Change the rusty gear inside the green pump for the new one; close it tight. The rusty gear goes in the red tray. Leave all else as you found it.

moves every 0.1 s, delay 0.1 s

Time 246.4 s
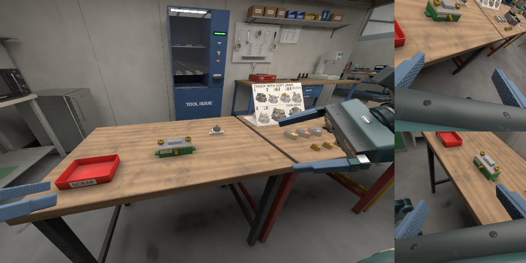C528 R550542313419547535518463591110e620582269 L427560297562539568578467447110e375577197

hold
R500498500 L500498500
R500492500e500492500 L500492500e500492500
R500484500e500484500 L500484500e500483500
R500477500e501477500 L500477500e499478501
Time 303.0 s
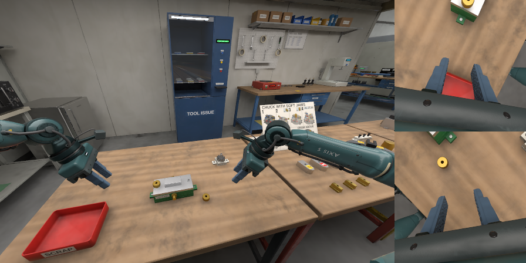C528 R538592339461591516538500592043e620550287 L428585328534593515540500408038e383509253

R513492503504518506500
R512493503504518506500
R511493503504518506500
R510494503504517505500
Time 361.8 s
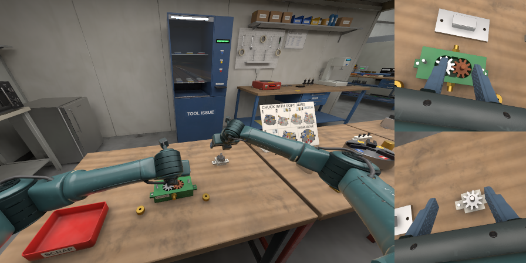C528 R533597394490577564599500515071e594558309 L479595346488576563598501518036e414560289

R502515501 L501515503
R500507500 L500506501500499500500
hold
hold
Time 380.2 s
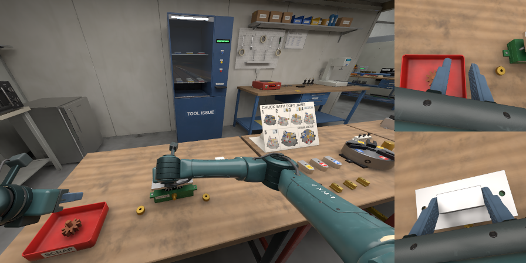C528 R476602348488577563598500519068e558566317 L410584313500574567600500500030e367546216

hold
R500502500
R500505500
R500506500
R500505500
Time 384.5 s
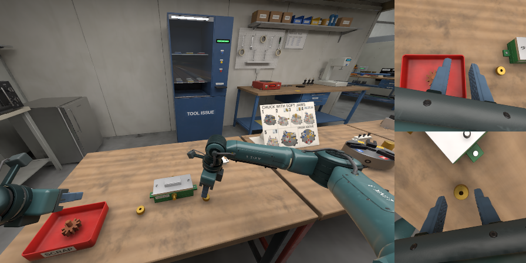C528 R511612338489599503526500596044e588559312 L410584313500574567600501500030e367546216

R502507500499484491500
R502505500500488493500
R501502500500494497500
hold
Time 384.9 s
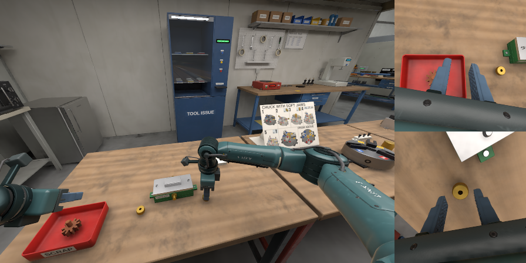C528 R511615338500600500506500600044e583558315 L410584313500574567600500500030e367546216

hold
hold
R500507500500493500496
R500513499500486500500
R500513499500484500500
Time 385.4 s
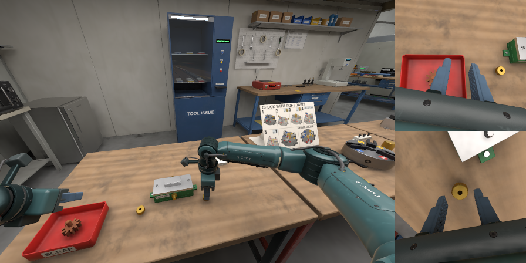C528 R511616338500600500501500600040e583559315 L410584313500574567600500500030e367546216

R500510499500484500500
R500509500500484500500
R500508500500484500500
R500507500500484500500
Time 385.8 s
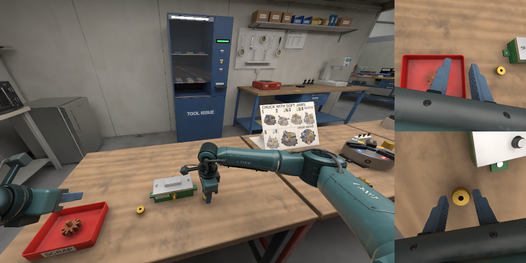C528 R511621338500600500477500597040e582560314 L410584313500574567600500500030e367546216

R500506500500485500500
R500504500500491500500
hold
hold
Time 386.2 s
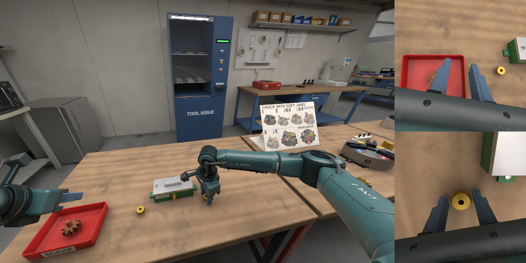C528 R511623338500600500458500591040e582561314 L410584313500574567600500500030e367546216

R500500500500500500460
hold
hold
hold
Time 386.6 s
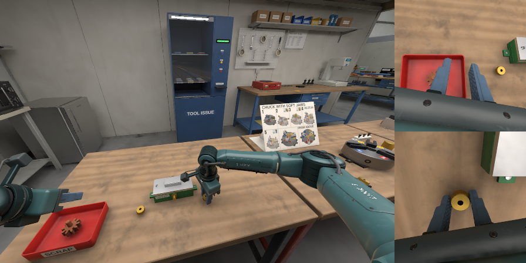C528 R511623338500600500458500591030e582561314 L410584313500574567600500500030e367546216

R500498500500499500500
R500492500500492500500
R500484500500485500500
R500476500500482500500
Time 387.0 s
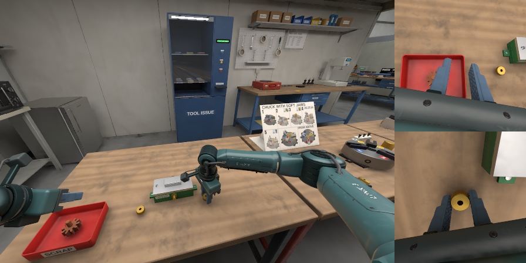C528 R511622338500600500453500588029e582560314 L410584313500574567600500500030e367546216

R500472500500481500500
R497471503500481500500
R493474505500482499500
R486481509500482499500
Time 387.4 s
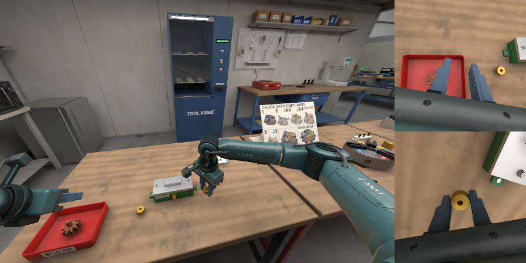C528 R511611338500600501431499572029e583555315 L410584313500574567600501500030e367546216

R480489514500481500500
R476496516500481500500
R476500516500481500500
R477501515501481500500
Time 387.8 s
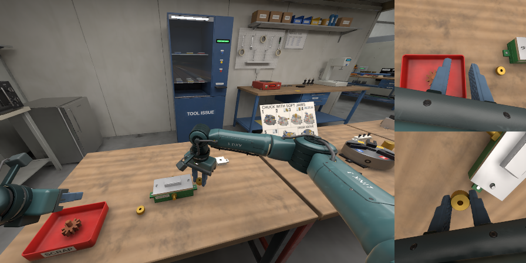C528 R503605343500600500413500550029e574551318 L410584313500574567600501500030e367546216

R480501514501482500500
R484501511500482500500
R489500508500482500500
R494500505500489501500
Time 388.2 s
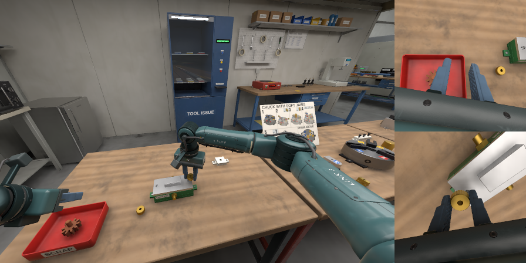C528 R494606349500600500403500524029e563551320 L410584313500574567600501500030e367546216

hold
R500500500500500500500
hold
hold
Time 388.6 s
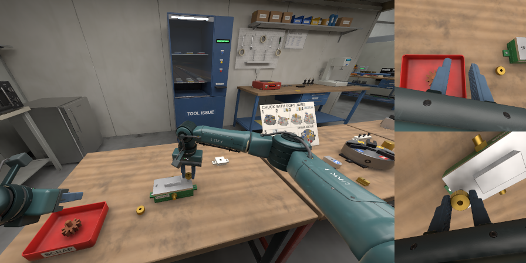C528 R493606350500600500401500514029e562551320 L410584313500574567600500500030e367546216

R499502499
R499505499
R499506499
R500505500
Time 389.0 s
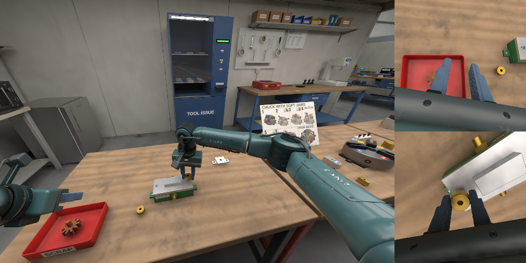C528 R493608350500600500401500514029e562551320 L410584313500574567600500500030e367546216

R500504500
R501504500500503500500
R500502499500521500500
R500502499500541501500
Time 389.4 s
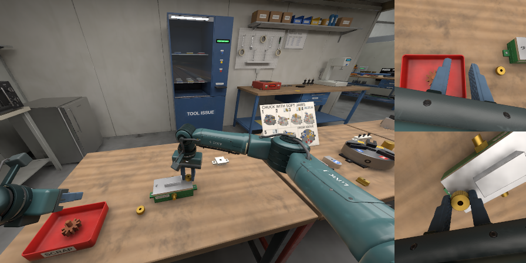C528 R493609350500600500402500520028e561552320 L410584313500574567600501500030e367546216

R500502499500551501500
R500502499500553501500
R500502499500553501500
R500502499500553501500
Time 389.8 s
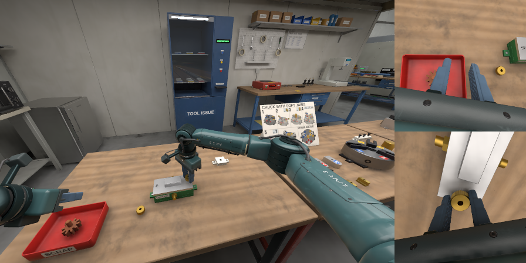C528 R493609350500600500441500581028e561553320 L410584313500574567600500500030e367546216

R500502499500553501500
R500502499501553500500
R500502499500553500500
R500502499500553501500
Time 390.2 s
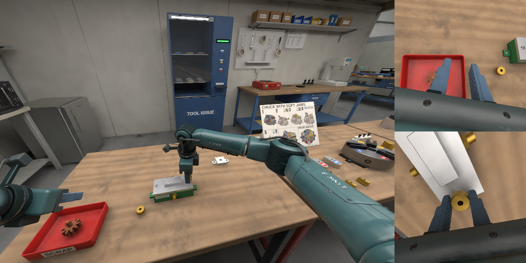C528 R493609350500600500515500599028e561554320 L410584313500574567600500500030e367546216

R500501499500553500500
R500501498500553500500
R500500498500553500500
R500500498500553500500
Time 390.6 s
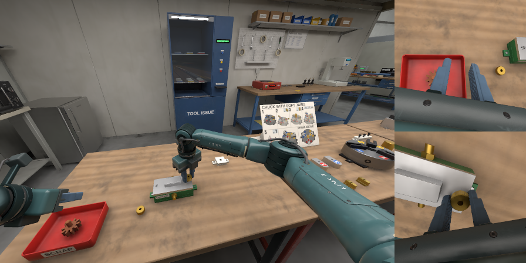C528 R493609351500600500581500559028e561556319 L410584313500574567600500500030e367546216

R500499498500553501500
R500499498500553501500e501500500
R500498498500553500500
R500498499500553500500
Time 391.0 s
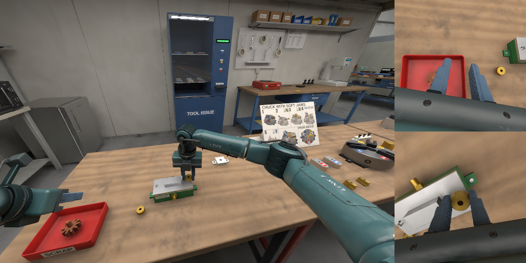C528 R493609350500600500599500485028e561557319 L410584313500574567600501500030e367546216

R499497499500553501500
R499497499500553501500
R499496499500553501500
R499496499500553501500
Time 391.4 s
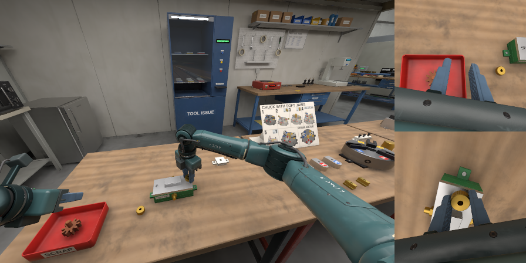C528 R493609350500600499559499419028e561559319 L410584313500574567600500500030e367546216

R499495499501552501500
R499495500501549501500
R499495500501531501500
hold
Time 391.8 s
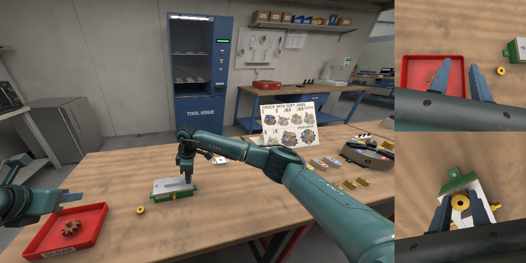C528 R493609350500600499490499400028e560561318 L410584313500574567600500500030e367546216

hold
hold
R499495500501497501510
R499495500501491501508
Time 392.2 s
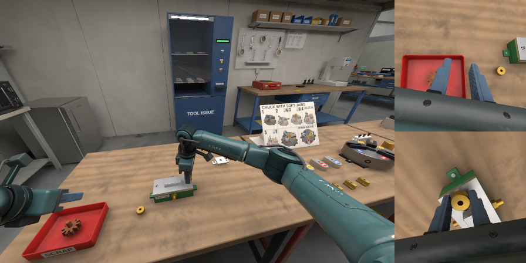C528 R493609350500600499487499401028e560561318 L410584313500574567600501500030e367546216

R499496500500474500500
R501503499500456499500
R501503500500447499500
R501502500500445500500
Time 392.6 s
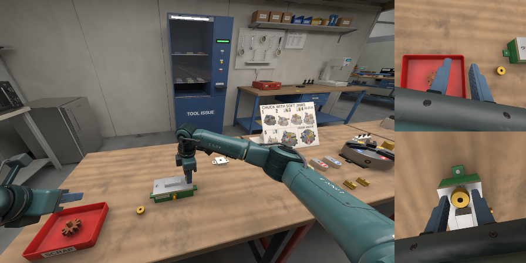C528 R493608350500600500534500406036e560560319 L410585313500574567600500500030e367546216

R500502500500445500500
R501502500500445499500
R500501500500446499500
R500501500500446500500
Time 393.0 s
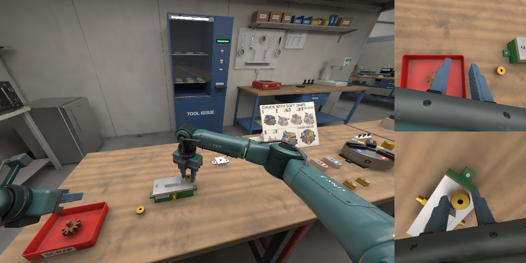C528 R493609350500600500592500461036e561558319 L410584313500574567600500500030e367546216

R500501500500445500500
R501501500500445500500
R500501500500445499500
R500500500500445499500
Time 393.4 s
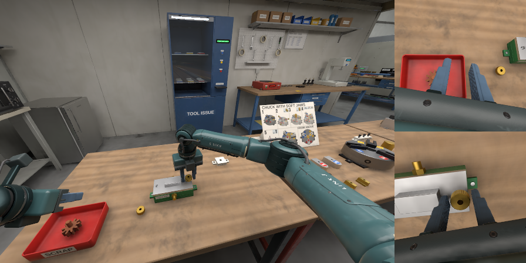C528 R493609350500600500592500540036e561556319 L410584313500574567600500500030e367546216

R500500500500446500500
R500500500500446500500
R500500500500445500500
R500500500500445500500
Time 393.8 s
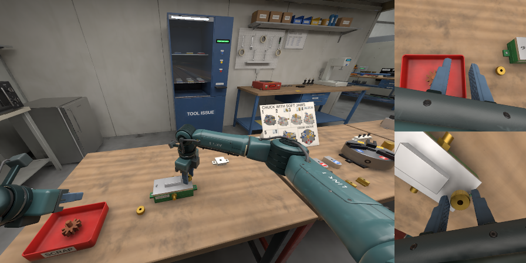C528 R493609351500600500534500594036e561554320 L410584313500574567600501500030e367546216

R500500500500445500500
R500500500500445499500
R500500500500446499500
R500500500500446500500
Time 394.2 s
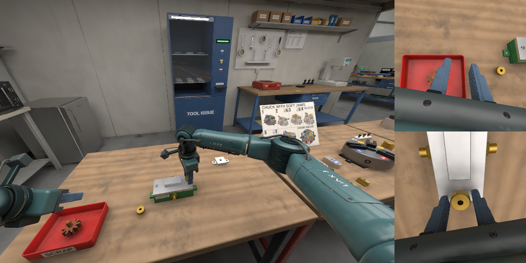C528 R493609350500600501454500589036e561553320 L410584313500574567600500500030e367546216

R500500500500445500500
R500500500500445500500
R500500500500445499500
R500500500500445499500
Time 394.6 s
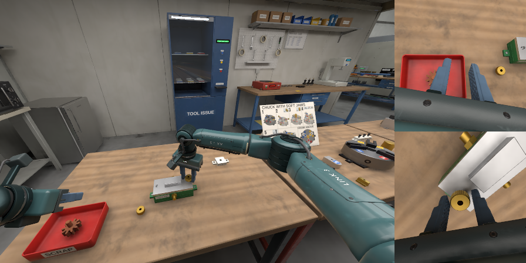C528 R493609350499600500404499527036e562552320 L410584313500574567600500500030e367546216

R500500500500445500500
R500500500500446500500
R500500500500446499500
R500500500500448499464
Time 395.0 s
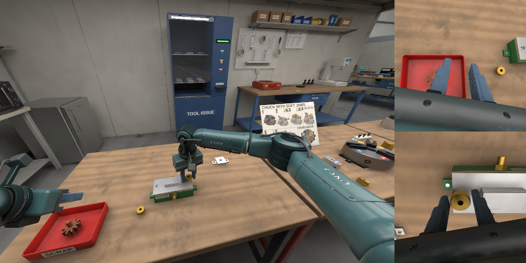C528 R493609350499600500414500449036e562551320 L410584313500574567600501500030e367546216

R500500500500465500500
R500500500500484500500
R500500500500494500500
hold
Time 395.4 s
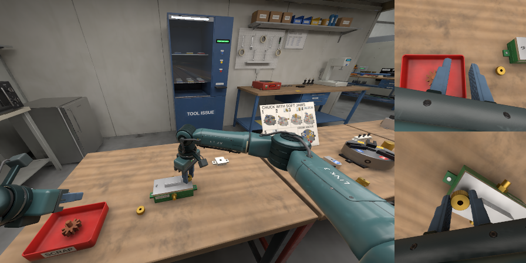C528 R493609351500600500444500417028e562550320 L410584313500574567600501500030e367546216

hold
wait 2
R500500500500524500500
R500500500500547500500
R500500500500555500500
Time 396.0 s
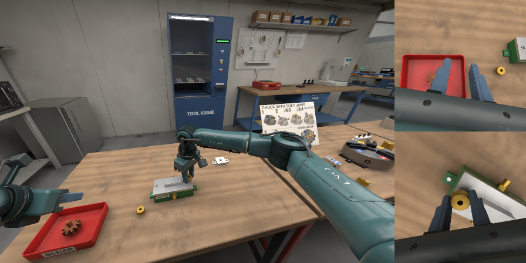C528 R493609351500600500434500425028e562550320 L410584313500574567600500500030e367546216

R500500500500555501500
R500500500500556501500
R500500500500556501500
R500500500500556501500
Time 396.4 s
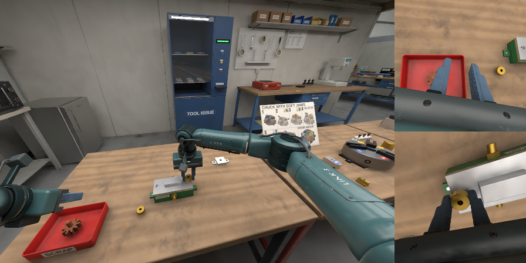C528 R493609350500600500400500497028e561551320 L410584313500574567600500500030e367546216

R500500500500556501500
R500500500500556501500
R500500500501556501500
R500500500501556501500
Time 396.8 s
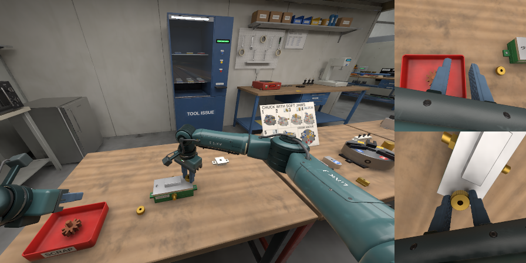C528 R493610350501600500431500572028e561552320 L410584313500574567600500500030e367546216

R500500500501555501500
R500500500501555501500
R500500500501556501500
R500500500501556501500
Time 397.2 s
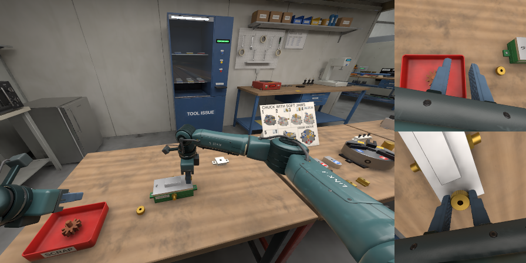C528 R493610350500600500507500600028e561554320 L410584313500574567600500500030e367546216

R500500500501556500500
R500500500501556500500
R500500500501556500500
R500500500500556500500
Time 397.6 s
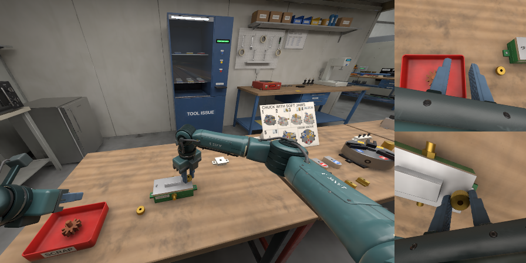C528 R493610350500600500579500562028e561555320 L410584313500574567600500500030e367546216

R500500500500556500500
R500500500500556500500
R500500500500556500500
R500500500501556500500
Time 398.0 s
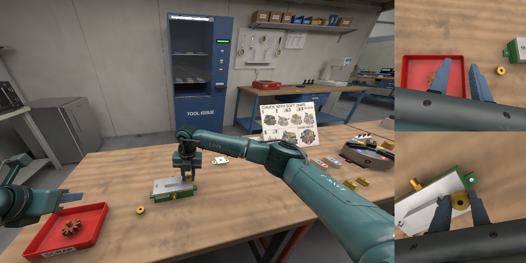C528 R493610350500600499599500483028e561557319 L410584313500574567600500500030e367546216

R500500500501556500500
R500500500500555501500
R499499500500555501500
R499499500501556501500
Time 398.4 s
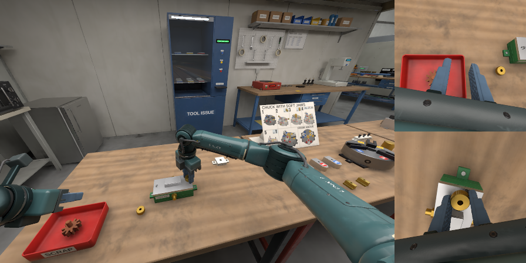C528 R493610350500600499554499416028e561559319 L410584313500574567600500500030e367546216

R499499500501552501500
R499499500500533500500
hold
R499499500501502501500
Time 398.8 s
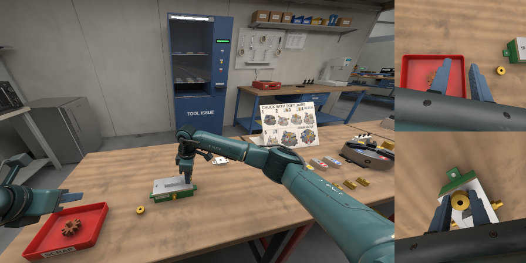C528 R493610350500600499488499401028e560561318 L410584313500574567600501500030e367546216

hold
hold
R499499500500497500510
R499499500500491500508
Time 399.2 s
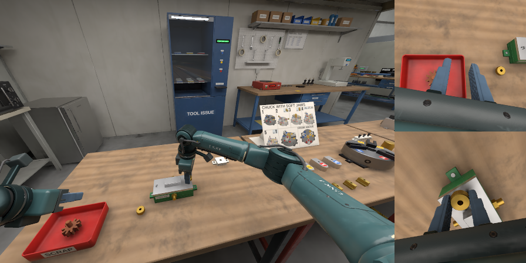C528 R493610350500600499486499401028e560561318 L410584313500574567600501500030e367546216

R500500500501473500500
R501501500501455500500
R501501500500447500500
R501500500500446499500
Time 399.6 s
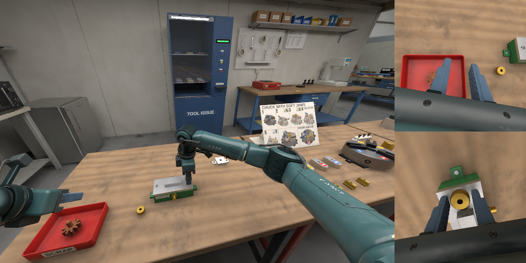C528 R493610350500600500524500403036e561560319 L410584313500574567600501500030e367546216

R501500500500446499500
R500500500500445500500
R500500500500445500500
R500500500500445500500
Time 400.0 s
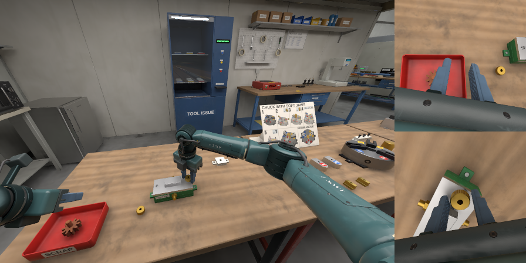C528 R493610350500600500587500451036e561558319 L410584313500574567600500500030e367546216

R500500500500446499500
R500500500500446499500
R500500500500445500500
R500500501500445500500
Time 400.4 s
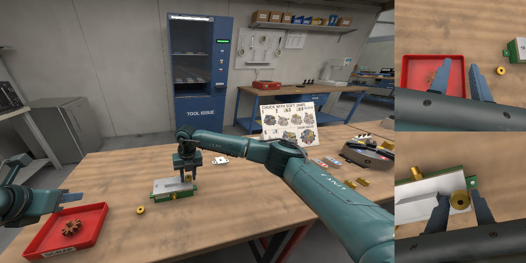C528 R493610350501600500596499530036e561556320 L410584313500574567600500500030e367546216

R500500500500445500500
R500500500500446500500
R500500500500446500500
R500500500500445499500
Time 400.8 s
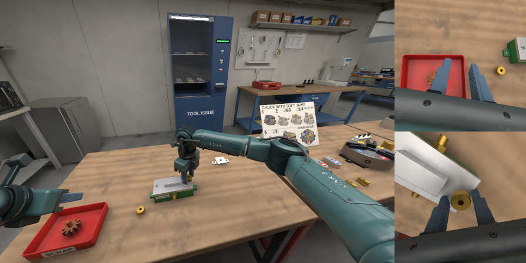C528 R493610350500600500544500590036e561554320 L410584313500574567600500500030e367546216

R500500500500445499500
R500500500500445500500
R500500500500446500500
R500500500500446500500
